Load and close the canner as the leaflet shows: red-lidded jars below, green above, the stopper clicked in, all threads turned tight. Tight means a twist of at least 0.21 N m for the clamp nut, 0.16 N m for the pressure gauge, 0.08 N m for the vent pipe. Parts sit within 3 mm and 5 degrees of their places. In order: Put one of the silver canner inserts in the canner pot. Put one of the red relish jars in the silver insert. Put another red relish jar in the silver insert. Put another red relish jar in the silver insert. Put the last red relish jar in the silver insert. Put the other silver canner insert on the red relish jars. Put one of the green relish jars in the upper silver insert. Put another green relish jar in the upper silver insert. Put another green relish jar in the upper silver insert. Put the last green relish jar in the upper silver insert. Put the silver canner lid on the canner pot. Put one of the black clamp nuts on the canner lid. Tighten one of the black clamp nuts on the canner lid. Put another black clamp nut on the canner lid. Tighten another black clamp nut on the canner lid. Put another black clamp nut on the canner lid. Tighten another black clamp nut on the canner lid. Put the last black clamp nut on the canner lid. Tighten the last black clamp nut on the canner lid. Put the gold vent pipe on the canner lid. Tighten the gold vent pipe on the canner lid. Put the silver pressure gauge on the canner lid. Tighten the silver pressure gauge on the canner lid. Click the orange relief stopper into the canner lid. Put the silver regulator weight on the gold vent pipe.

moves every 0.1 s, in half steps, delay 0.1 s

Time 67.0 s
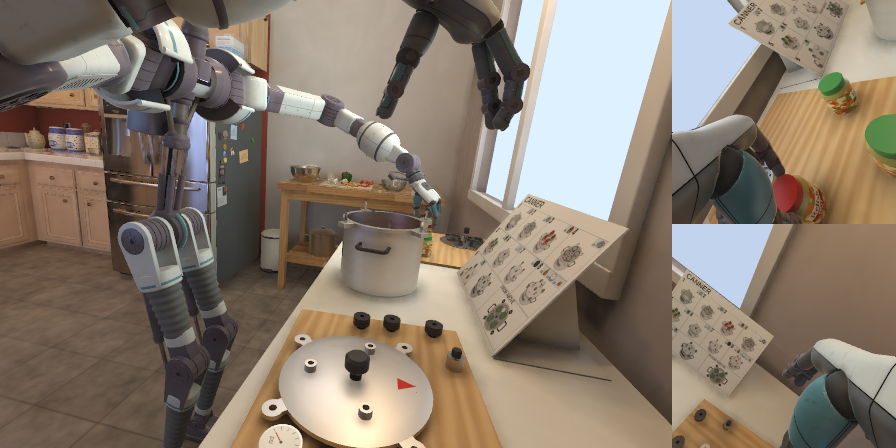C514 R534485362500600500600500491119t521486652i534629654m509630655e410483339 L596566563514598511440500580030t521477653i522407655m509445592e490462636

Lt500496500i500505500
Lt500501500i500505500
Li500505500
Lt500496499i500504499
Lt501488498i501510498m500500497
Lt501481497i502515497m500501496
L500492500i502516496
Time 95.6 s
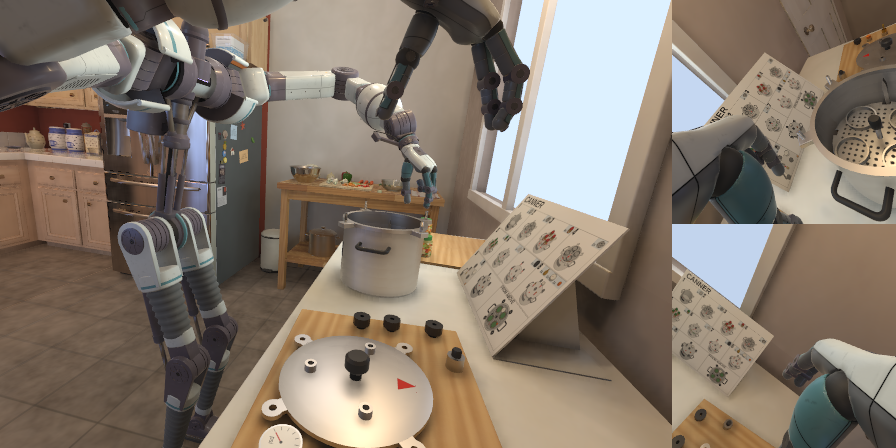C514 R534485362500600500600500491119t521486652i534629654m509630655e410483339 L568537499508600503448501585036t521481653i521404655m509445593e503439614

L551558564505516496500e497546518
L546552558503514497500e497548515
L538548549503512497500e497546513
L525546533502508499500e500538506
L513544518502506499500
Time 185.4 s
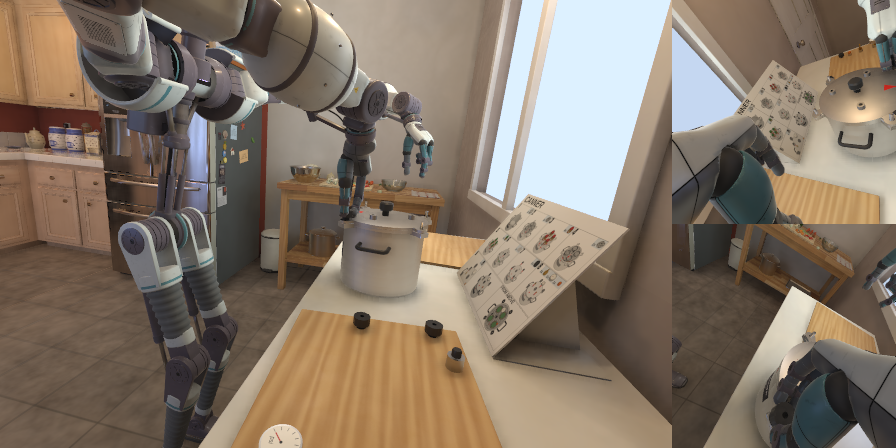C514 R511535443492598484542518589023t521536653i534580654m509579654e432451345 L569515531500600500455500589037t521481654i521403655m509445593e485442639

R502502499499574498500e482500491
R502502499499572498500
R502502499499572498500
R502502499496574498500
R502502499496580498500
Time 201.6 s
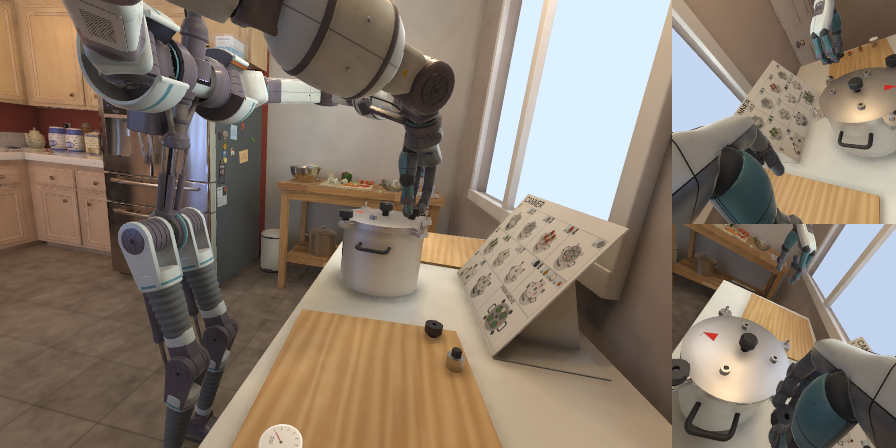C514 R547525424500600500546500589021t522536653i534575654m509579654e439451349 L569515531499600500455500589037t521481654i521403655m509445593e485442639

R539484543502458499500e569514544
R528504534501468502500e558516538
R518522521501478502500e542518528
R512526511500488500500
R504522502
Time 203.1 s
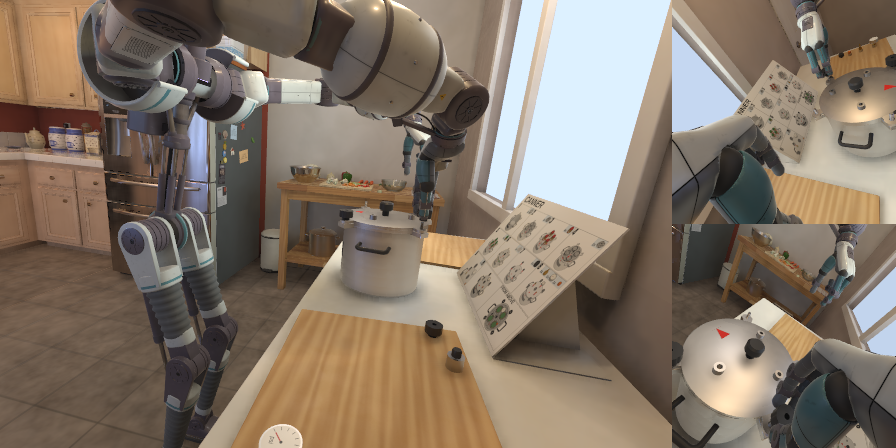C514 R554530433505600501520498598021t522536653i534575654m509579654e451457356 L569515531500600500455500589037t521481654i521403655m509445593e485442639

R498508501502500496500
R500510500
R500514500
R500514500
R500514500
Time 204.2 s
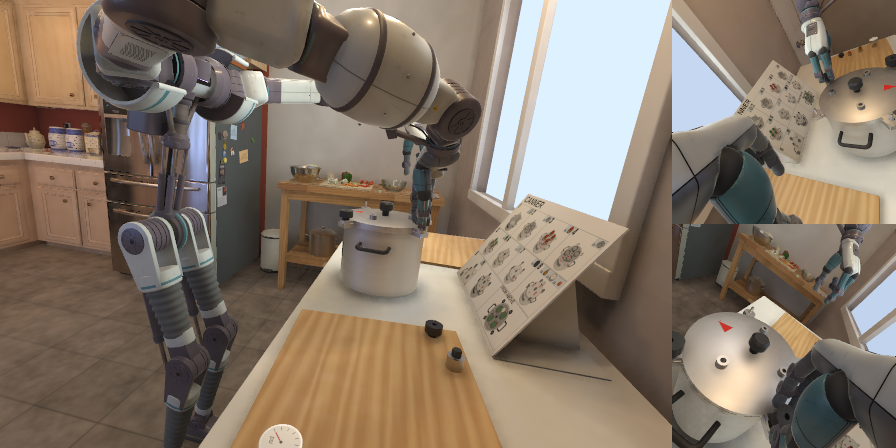C514 R554534433507600501520497598021t522535653i534575654m509579654e450460356 L569515531500600500455500589037t521481654i521403655m509445593e485442639

R507504496499532514500
R506504498499552511500
R503506497498564504500e475454482
R502504496500562500500
R502504496500554500500t499517495i498493498
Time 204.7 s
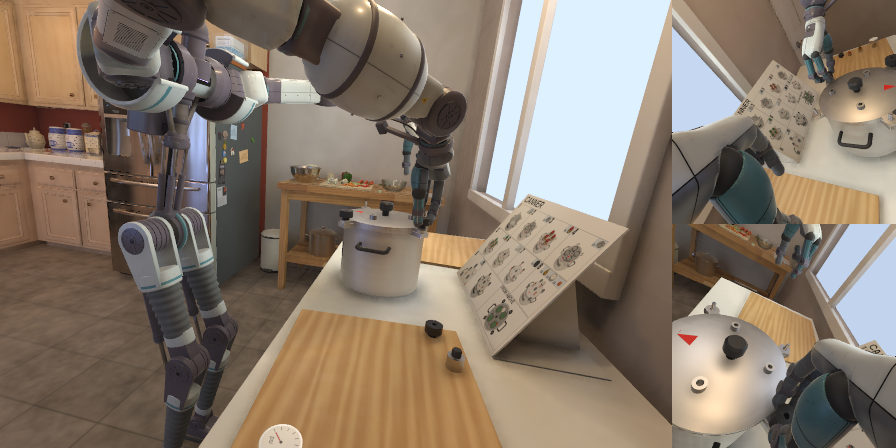C514 R554534434500600500562500579021t523536653i534575654m509579654e447450354 L569515531500600500455500589037t521481654i521403655m509445593e485442639

R500506494499550498500e490444501
R500506494499548498500
R500506494498548501500e498460507
R500506494498550501500
R500506494497550500500
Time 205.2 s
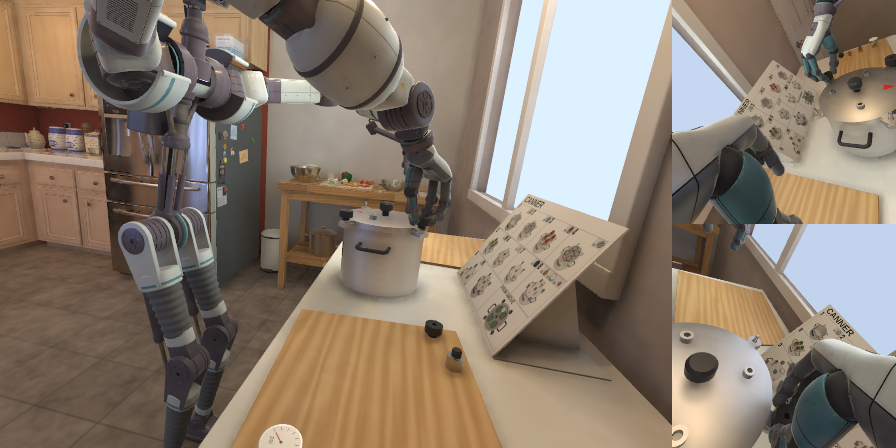C514 R554534434500600501590500544021t522536653i534576654m509579654e446438355 L569515532500600500455500589037t521481654i521403655m509445593e485442639

R499508493497548500500
R499508493498552501500
R499508493498564501500
R499506493497574500500
R499506493496584501500e548504535
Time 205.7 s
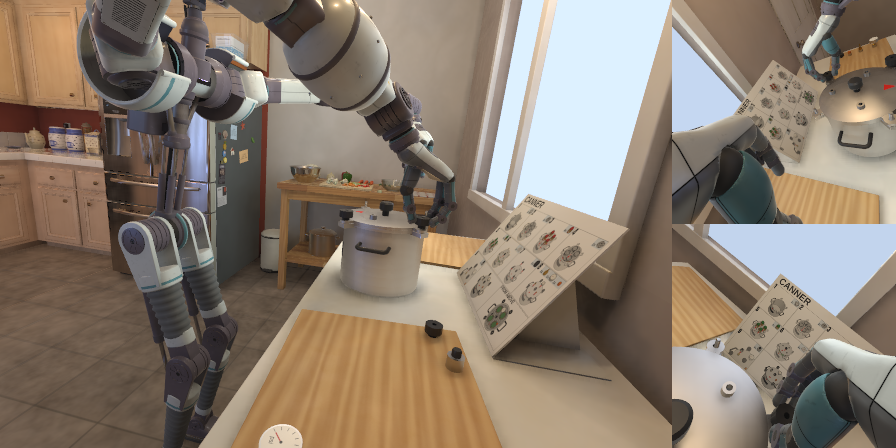C514 R554534434500600501600500490021t523536653i534576654m509579654e450440358 L569515531500600500455500589037t521481654i521403655m509445593e485442639

R499506493496596501500e563496554
R499506493496602501500
R499506493496604501500e576504572
R498506491497604503500
R498504494495604504500e570518577
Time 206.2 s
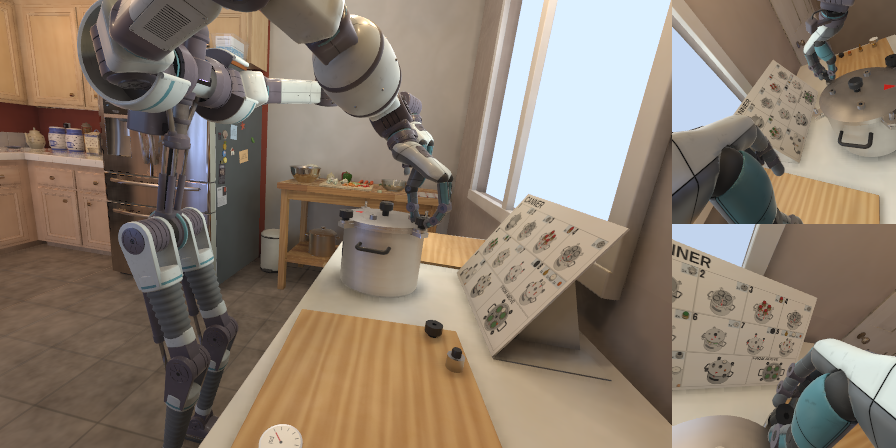C514 R555534434501600502552501414021t523535653i534576654m509579654e468441373 L569515532499600500455500589037t521481654i521403655m509445593e486442639

R498504494495590504500
R496504495495566504500
R495504497497540503500
hold
hold
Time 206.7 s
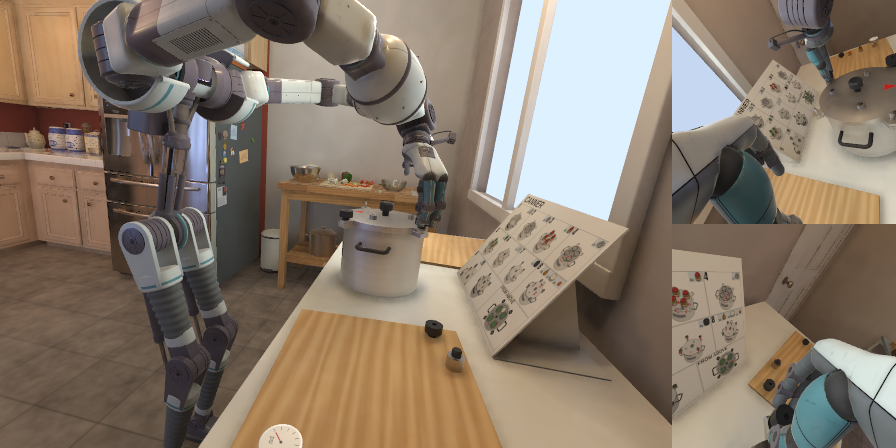C514 R555534434501600501501501400021t522535653i534575654m509578654e476446384 L570515531500600500455500589037t521481654i521403655m509445593e485442639

hold
Rt498517495m500493497
R494502500498496501500t499508498i499497499m500497499
R494500502500492500500t500499500i500501500m500499500e499490498
R494500502500490500500m500501500
R494500502500486500500
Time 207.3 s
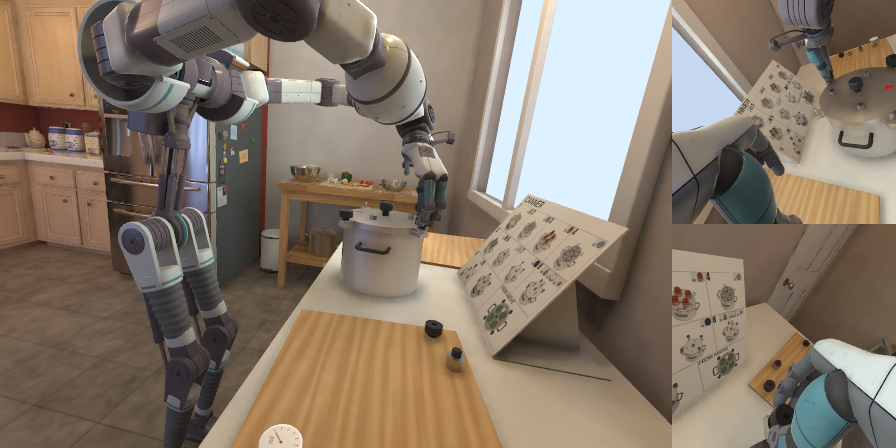C514 R554534434500600500506500400024t523533653i534577655m509579654e476444384 L570515531500600500455500589037t521481654i521403655m509445593e485442639

R496500501501480502500t499499500i500500499m500501500
R497500503501472502500t499499500i500500499m500502500
R497500500503456500500t499495500i499504500m500505500
R499500498506438500500t499495500i499507500m500505500e460484455
R500500497508416504500t499498500i499507500
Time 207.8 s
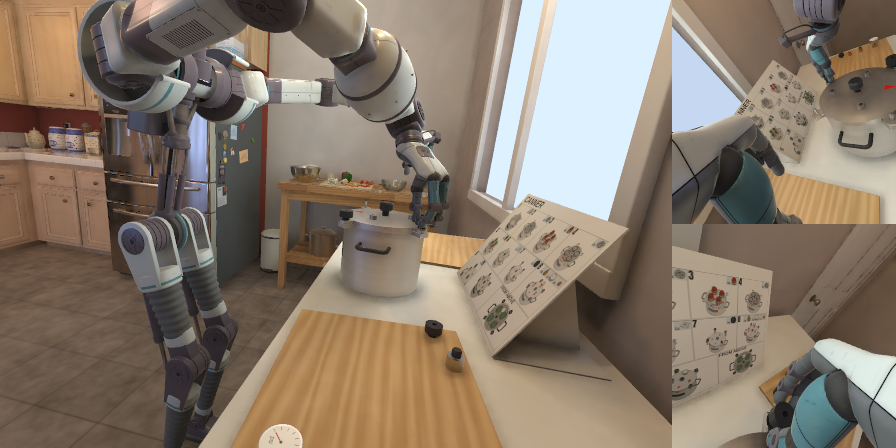C514 R554534434499600501540501408034t522529653i534583654m509584654e471442377 L570515531500600500455500589037t521481654i521403655m509445593e485442639

R500500500509400505500t499501500e431488427
R499504498509398505500i500501500
R502500499509402505500i500499500e434500437
R504496499508410506500e448486457
R503498500507418505500e463486471
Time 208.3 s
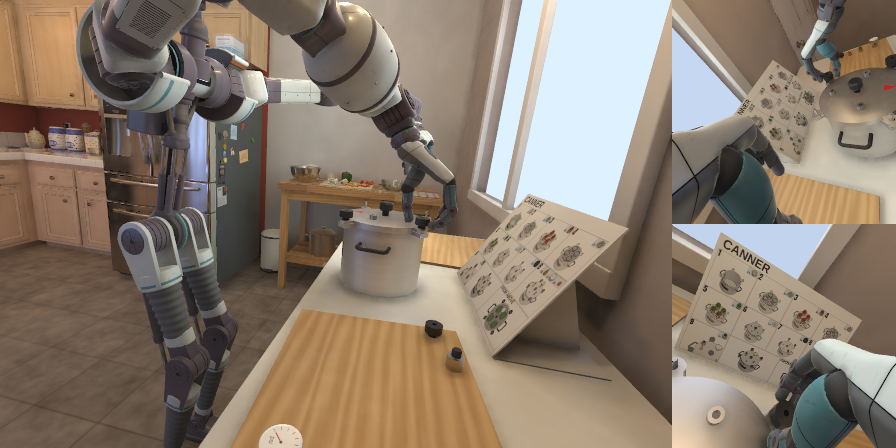C514 R554534434490600501596510475035t521530653i533586654m509585654e455439362 L569514531500600500455500589037t521481654i521403655m509445593e485442639

R503498500505424503500
R503498500504430505500
R502498499502434506500e491508492
R503500500502434506500
R503500500501436504500
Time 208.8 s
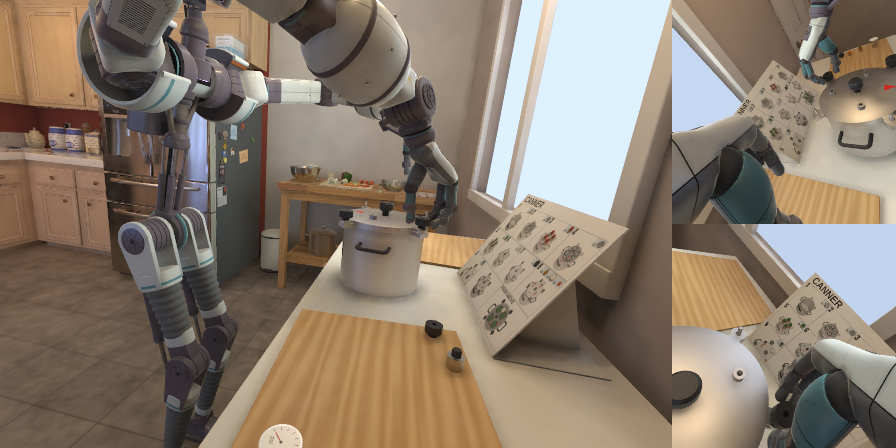C514 R554534433486599493591515539035t521530653i533586654m509585654e452441359 L569514531500600500455500589037t521481654i521403655m509445593e485442639

R501500502501436504500e510520502
R500498503503434503500e512520505
R501496504501432502500
R500498503501428502500
R498502501501422502500e527540519
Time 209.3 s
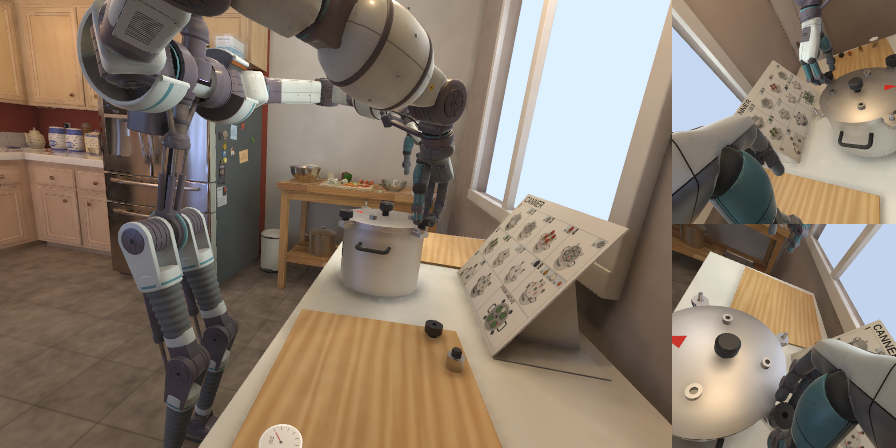C514 R554534433492598485549517585035t521530653i533586654m509585654e455449360 L569515531500600500455500589037t521481654i521403655m509445593e485442639

R499502498501418502500
R500498500501410502500e540530535
R497500503501402502500
R498500501500396500500e555518553
R500498500498392501500
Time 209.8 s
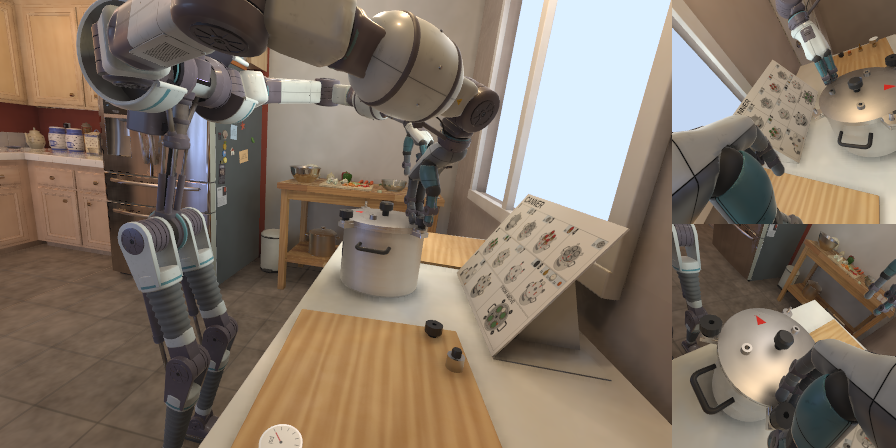C514 R554534433507599485466517593035t521530653i533586654m509585654e466457369 L570515531500600500455500589037t521481654i521403655m509445593e485442639

R497498500498388501500e556500563
R497500500498388501500
R499498498497388503500e541488555
R499500498497388503500
R500498500497408500500e523482533
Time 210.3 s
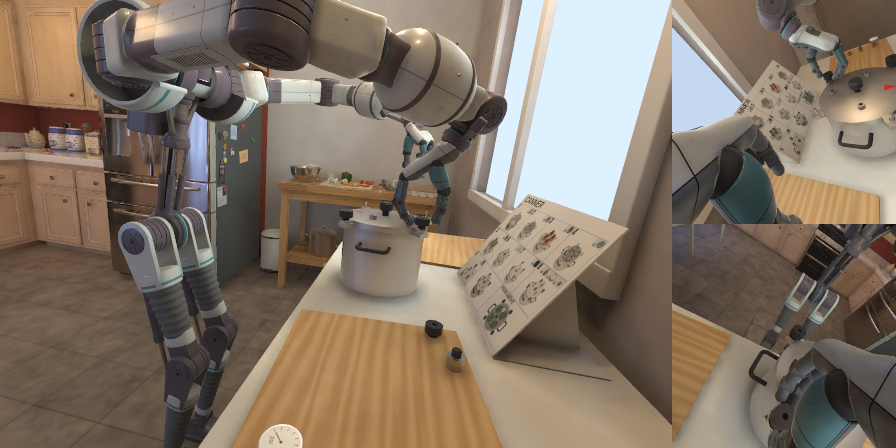C514 R554534433518598499403518516035t521530653i533586654m509585654e476456382 L570515531500600500455500589037t521481654i521403655m509445593e485442639

R500500500497434500500
R500498497496464501500
R500500500497486503500
hold
R502500499499500498500
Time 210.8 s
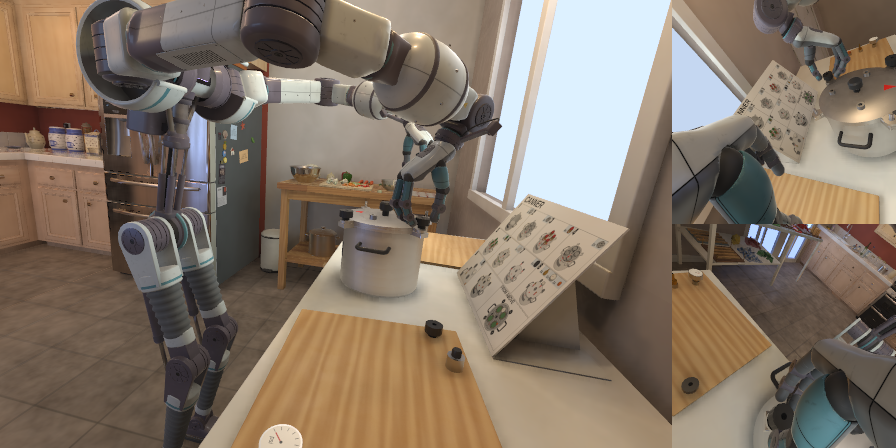C514 R554534434517599503403517484035t521530653i533586654m509585654e478455385 L569515531500600500455500589037t521481654i521403655m509445593e485442639

hold
hold
R498498501500504500500t500504500i500497500m500496500
R498500501500508500500i500496500m500495500
R500500500500510500500t500504500i500496500m500495500
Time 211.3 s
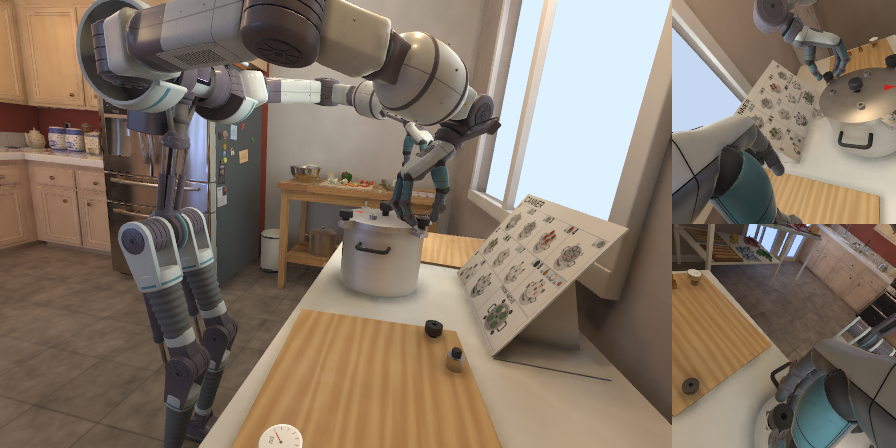C514 R554534434517598502402518487031t521532653i533584654m509582654e478455385 L569515531500600500455500589037t521481654i521403655m509445593e485442639

R502500499500512500500t500499500i500496500m500495500
R500500500500518500500i500496500m500495500
R500500500500524500500i500496500m500500499
R501502502500538500500i500496500m500501499e496502493
R501502502500554500500i500495500
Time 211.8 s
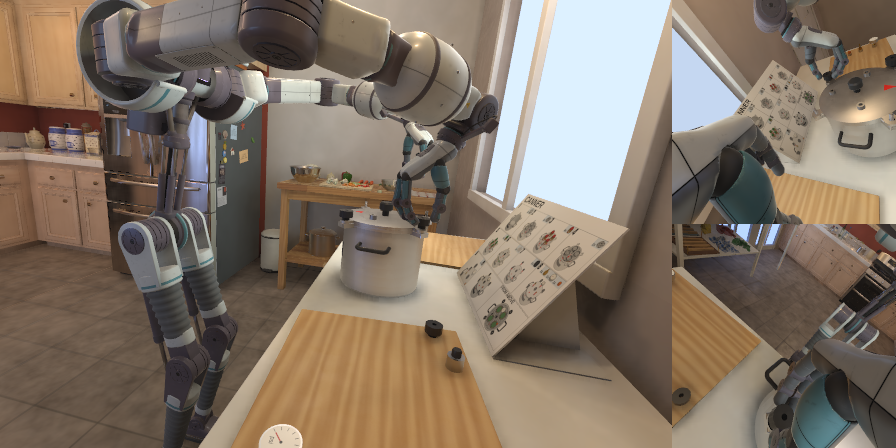C514 R554534433518598498402518509028t521531653i533578655m509581654e477456384 L569515531500600500455500589037t521481654i521403655m509445593e485442639

R503502503500576500500t501506499i500499499m500496499e484508477
R504500502500598500500t501512497i499496498m500493498
R504500502502608499500t502518496i499493497m499490497e463506453
R503502500502612499500
R503500500502610499500t501514497e450494440
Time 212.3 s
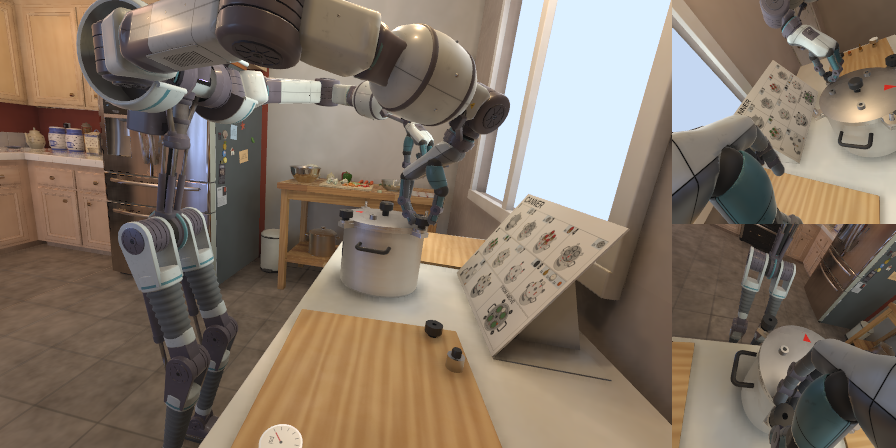C514 R554534433509598484446518582023t522535652i534578654m508579654e470457374 L569515531500600500455500589037t521481654i521403655m509445593e485442639

R504502499502608499500i498492498m500491497
R504502499500602497500e447480446
R503502497500596497500
R503502497500590497500e456468464
R502502496500582497500
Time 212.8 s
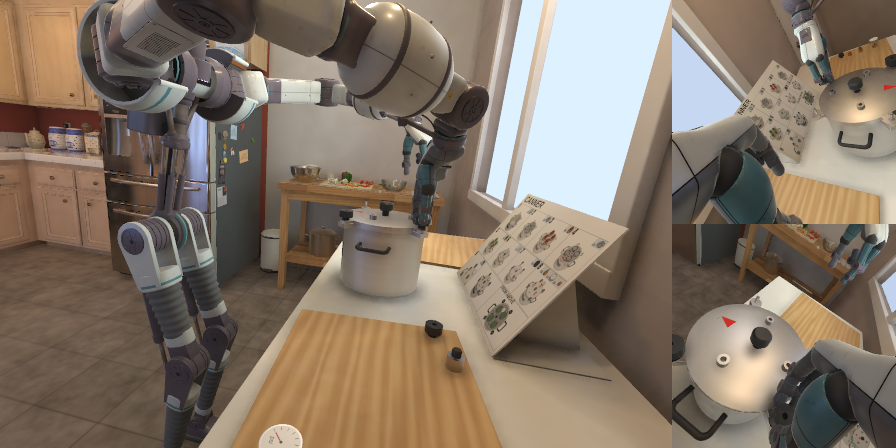C514 R554534434493598483535519592023t522535653i534578654m508579654e458451362 L569515531500600500455500589037t521481654i521403655m509445593e485442639

R502502496500574497500e470458480
R502504496500572497500
R500504494499570498500
R499504496499568498500e493454504
R499504496499568498500e494476500
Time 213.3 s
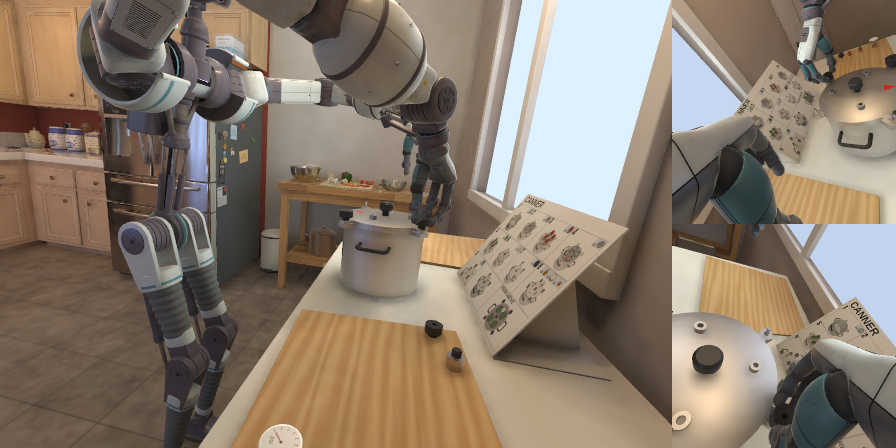C514 R555534434485598492585517550022t522535653i534577654m508579654e453440360 L569515531500600500455500589037t521481654i521403655m509445593e485442639

R499504496497570500500e495522491
R499504496497572500500e498542491
R497504497497574500500
R497504497497580500500
R496504498496588501500e530492527
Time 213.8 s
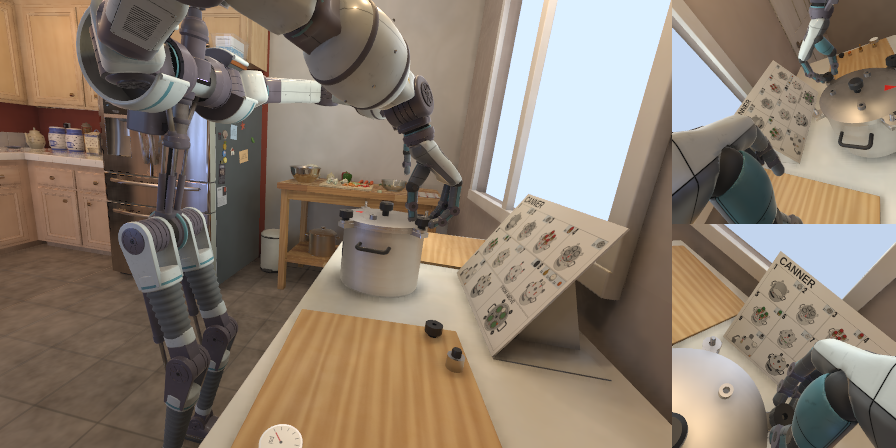C514 R555534434483598505597517483022t522535653i534577654m508579654e454444360 L569515531500600500455500589037t521481654i521403655m509445593e485442639

R495504497496594501500
R496504498496602501500e550492547
R493504498497610503500
R494502500495612504500t500515496e557504559
R493502501495600504500
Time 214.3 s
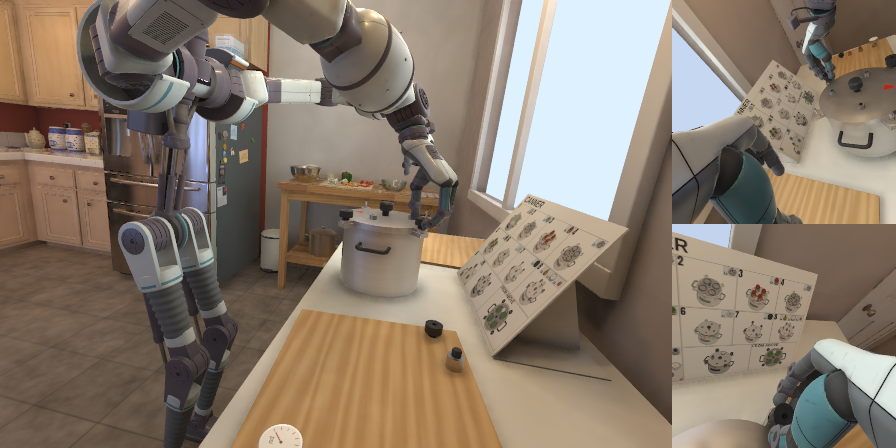C514 R555534433494598518540519410022t522535653i534578654m508579654e466443371 L569515531500600500455500589037t521481654i521403655m509445593e485442639

R494502502495576504500e539506543
R494502502497548503500
R496502501497520503500
R496502501
R496502501500500503500
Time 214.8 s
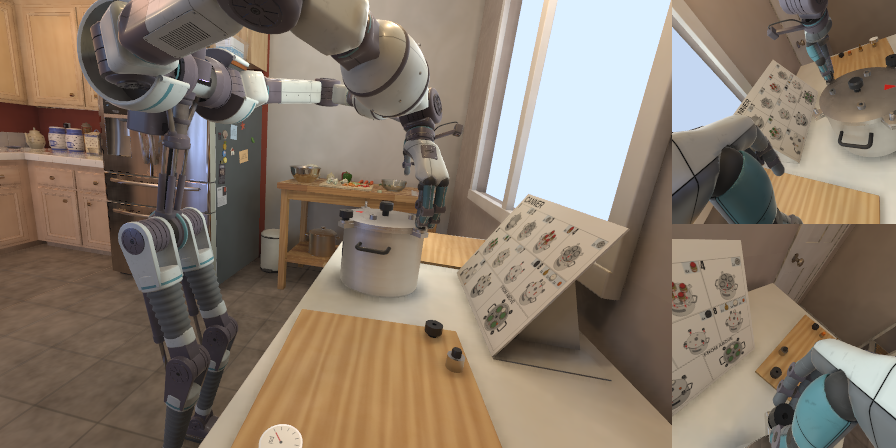C514 R554534433501598517501517402022t521535653i534578654m509579654e471444377 L570515531500600500455500589037t521481654i521403655m509445593e485442639

hold
R497502503500498503500t500509498i499495499m500495499
R497502503500494503500t500501500i500499500m500499500
R497502503501490502500t500499500i500501500m500501500
R498502501500486500500
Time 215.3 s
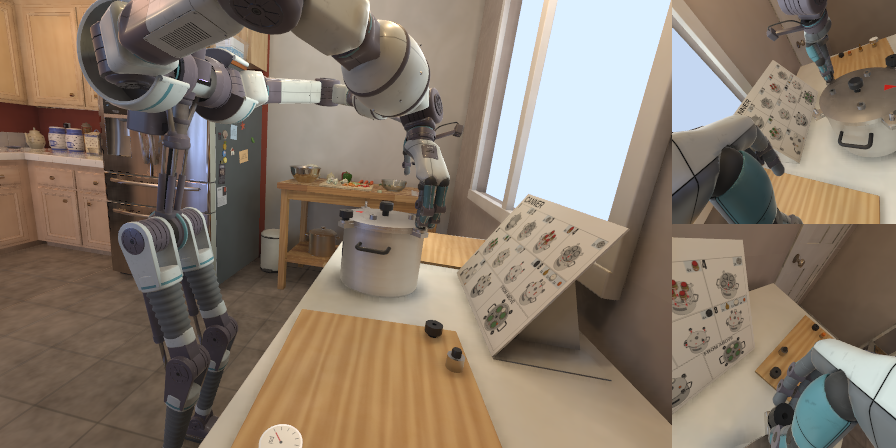C514 R554534433500598517504517402025t522534653i534579655m508580655e471444377 L570515531500600500455500589037t521481654i521403655m509445593e485442639

R498502501500482500500t499499500i500501500
R498502501501478502500m500501500
R500502500501468502500t500496500i499503500m500504500
R501502502500452500500t500496500i499504500m500505500e480490480
R501502502502434499500i499503499
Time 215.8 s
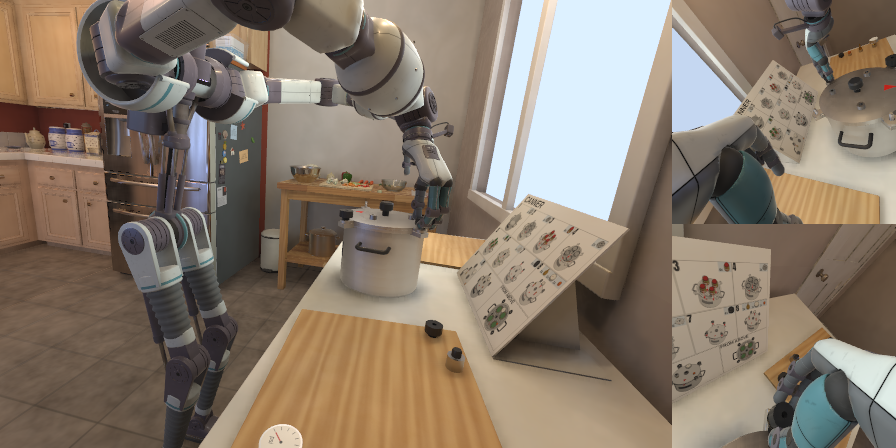C514 R554534434494599516531517407032t521530653i534583655m508583654e468444374 L570515531500600500455500589037t521481654i521403655m509445593e485442639

R501500502503410500500t500500499i500502500e457492455
R501500502503396500500t500501500i500502500
R502498499503394497500e448500450
R502500499504398499500e452490459
R501500502504408499500e463492468
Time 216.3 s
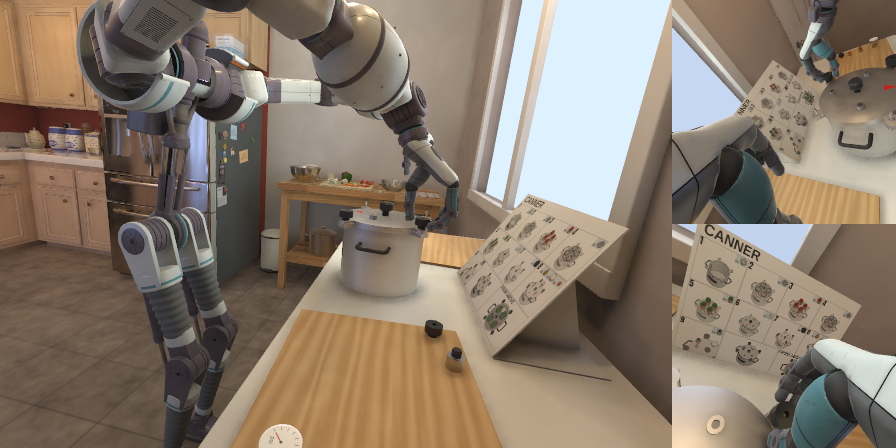C514 R554534434483598505593518468034t521530653i533585655m508585654e457442363 L569514531500600500455500589037t521481654i521403655m509445593e485442639

R501500502504416499500m501500500
R500500500504422499500e476514478
R502498499504426499500
R500498500504428499500
R500502500503430500500e498526494
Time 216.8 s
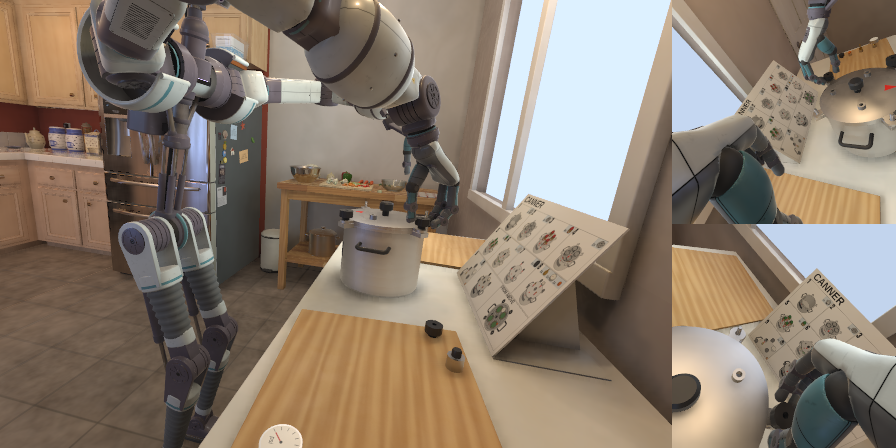C514 R554534434484598492590518539034t521530653i533586655m509585654e452445358 L569515531500600500455500589037t521481654i521403655m509445593e485442639

R500500500503430500500e506518500
R501498502503430500500
R500500503503430500500e515530508
R498500501501426502500
R498498501501420502500
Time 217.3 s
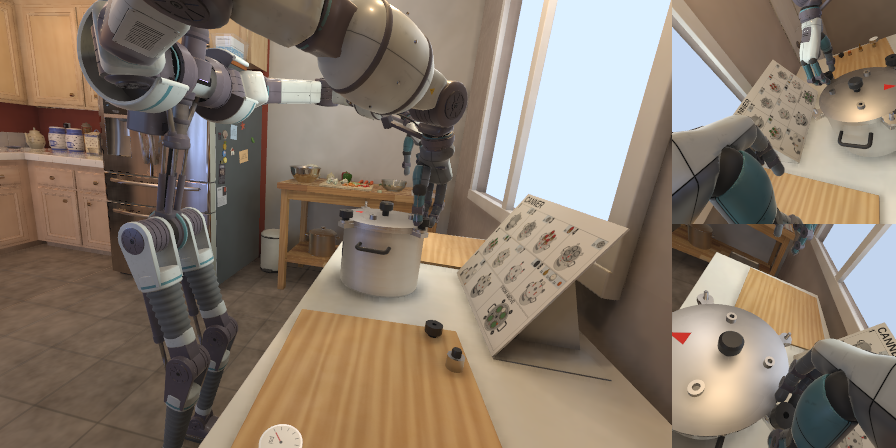C514 R554534433493598484546517587034t521530653i533586655m509585654e455452360 L570515531500600500455500589037t521481654i521403655m509445593e485442639

R498502501503414503500e537534532
R500500500501408502500
R498496501501400502500e551518548
R496500501500394503500
R498498501498390501500e557506562
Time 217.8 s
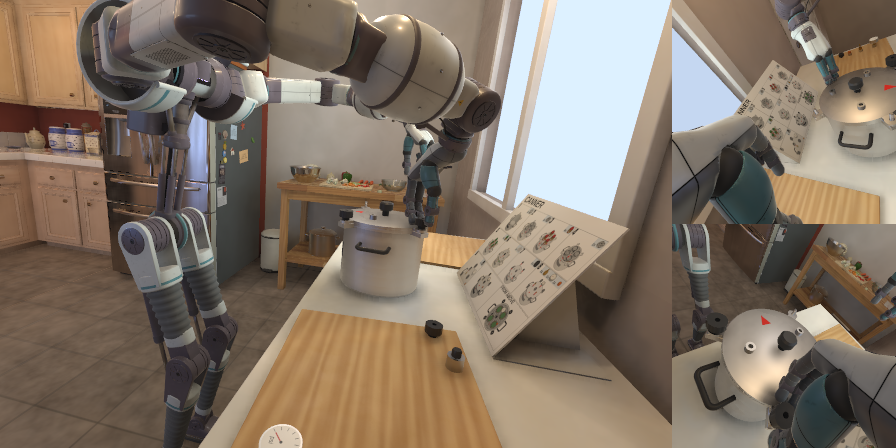C514 R554534433508599485461517590034t521530653i533586655m509585654e466459370 L569515531500600500455500589037t521481654i521403655m509445593e485442639

R499500498498388501500
R499500498497388503500e547492560
R497502500497388503500
R500498500497392503500e530480542
R499498498497416503500
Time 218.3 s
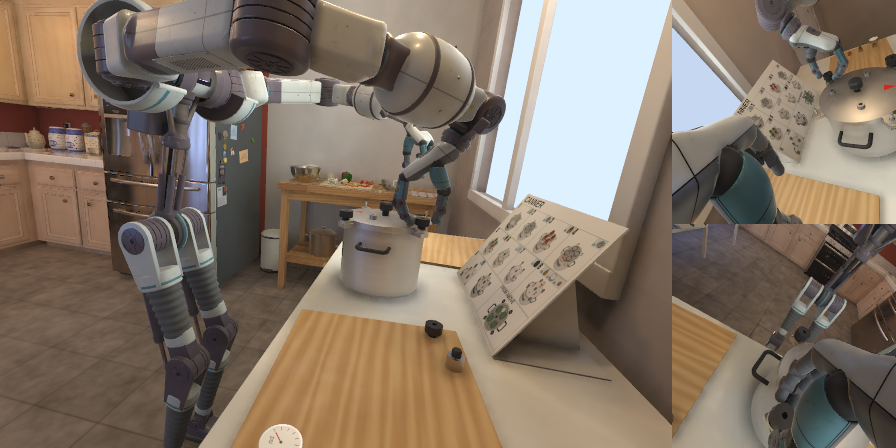C514 R554535434518598500402518511034t521530653i533586655m509585654e477458383 L570515531500600500455500589037t521481654i521403655m509445593e485442639

R499498498496444501500
R499500498497472500500
hold
hold
R501500502498500501500
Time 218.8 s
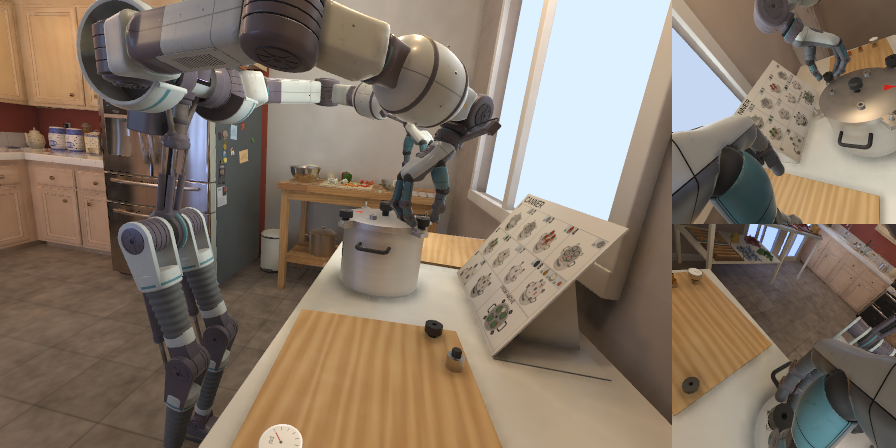C514 R554534433517598503403518485034t521530653i533586655m509585654e478457384 L569515531500600500455500589037t521481654i521403655m509445593e485442639

hold
Rt500501500i500498500m500498500
R500500500500504500500t500504500i500495500m500495500
R500500500500508500500t500504500
R499500498500510500500t500504500i500495500m500495500
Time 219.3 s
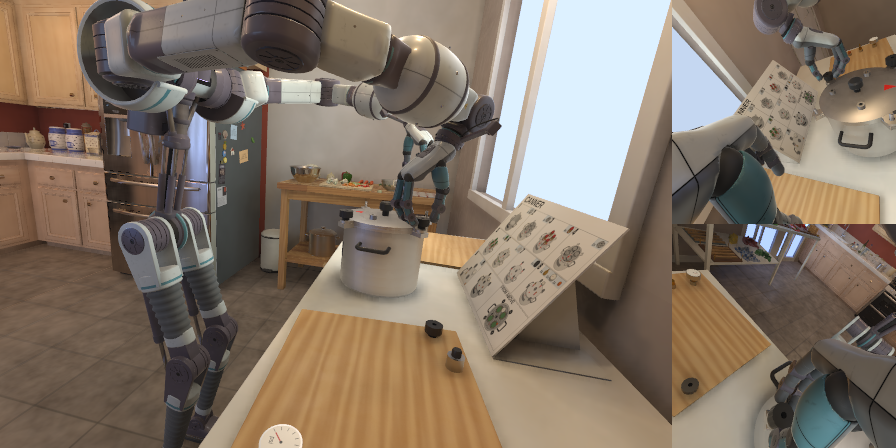C514 R554534434517599502402517488028t521533653i533582655m509581655e478457385 L569515531500600500455500589037t521481654i521403655m509445593e485442639

R500500500500514500500t500499500i500498500m500499500
R500500500500520500500t501505499i500498499m500497499e497498497
R500500500500528500500t502512497i499495498m499495497
R501500502500542500500t502518496i499493498m499492497
R501502502500560500500e489508483
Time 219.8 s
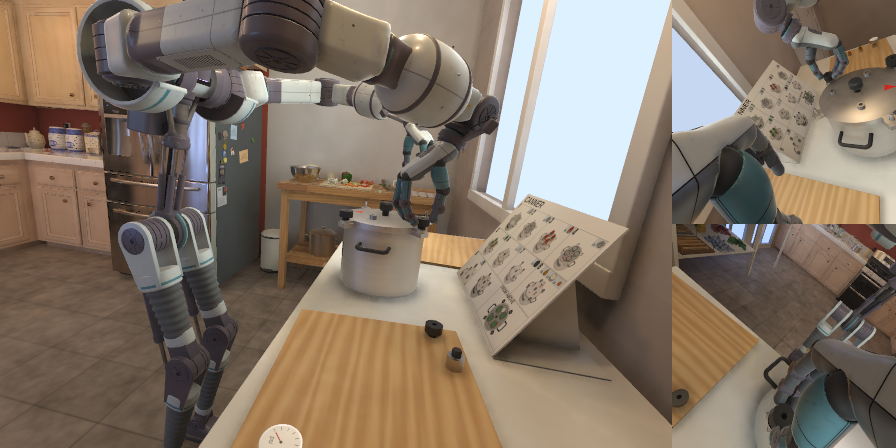C514 R554534434517599498402517512023t521535653i534580654m509579653e477458384 L570515531500600500455500589037t521481654i521403655m509445593e485442639

R501500502499582498500t502516496i499492498
R501500502499602498500e468508459
R501502502502610499500
R502502499502612499500e450502440
R502502499502610499500
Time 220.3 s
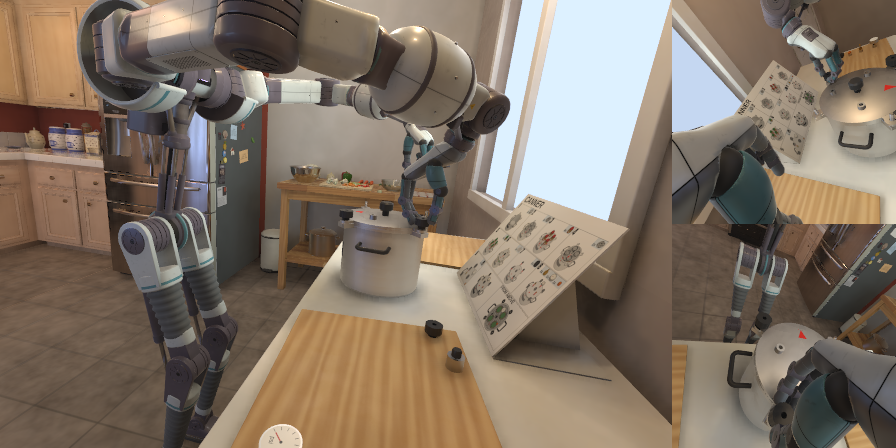C514 R554534433508598484451518585022t521536653i534580654m509578654e469459373 L569515531500600500455500589037t521481654i521403655m509445593e485442639

R502502499500606497500e444486440
R502502499500600497500
R502502499500594497500e450474456
R502502499500588497500
R499502498500578497500e464466473
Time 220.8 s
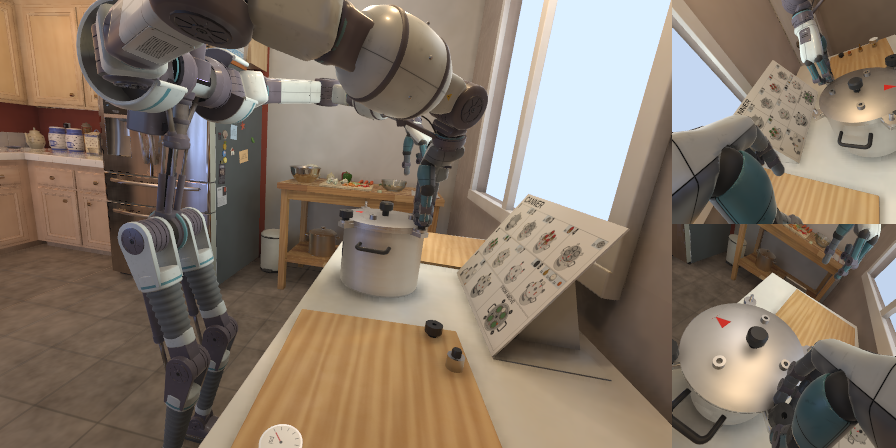C514 R555534433492598483539519590023t521536653i534580654m508578654e457453361 L569514531500600500455500589037t521481654i521403655m509445593e485442639

R499504498500574497500
R499504498499572498500e481458487
R499504498499570498500
R499504498499570498500
R499504498497570500500e496484501
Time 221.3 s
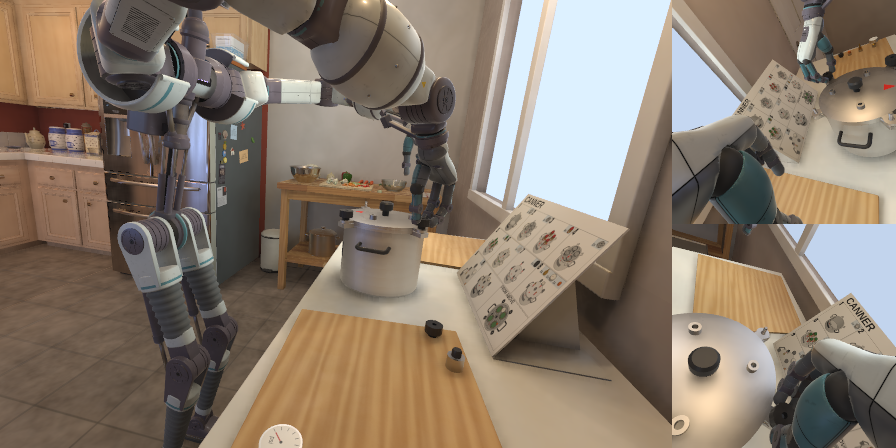C514 R555534433484598493587517545022t521536653i534579654m508578653e453443359 L569515531500600500455500589037t521481654i521403655m509445593e485442639

R499504498497572500500e500512500
R499504498497576500500
R497504500497578500500
R497504500496584501500
R497504500496592501500e537492532
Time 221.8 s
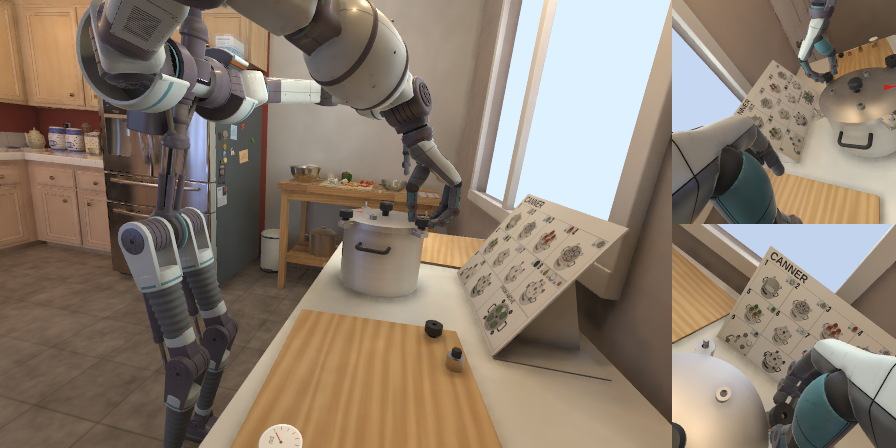C514 R554534433483598506595518475022t521536653i534579654m508578654e455444361 L569515531500600500455500589037t521481654i521403655m509445593e485442639

R497504500496600501500
R497504500496606501500e554496552
R497504500496610501500
R496502501495610504500e556506560
R496502501495588504500
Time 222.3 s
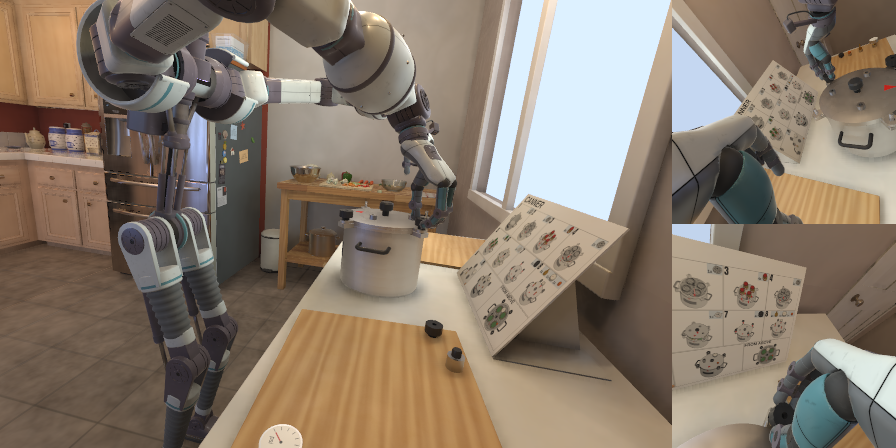C514 R554534433496598518530518407022t521536653i534580654m508578654e467444373 L569515531500600500455500589037t521481654i521403655m509445593e485442639

R498502501495562504500
R498502501497534503500
hold
hold
hold
